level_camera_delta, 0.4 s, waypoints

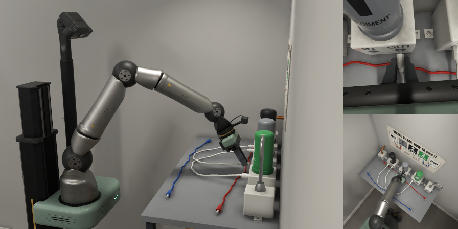R 276 542 1396, 52 85 -14, -25 0 -97, 13. Base. Camera 593, 0 25 97, 100 0 0

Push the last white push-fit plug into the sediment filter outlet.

R521500494500500499487 B500500500
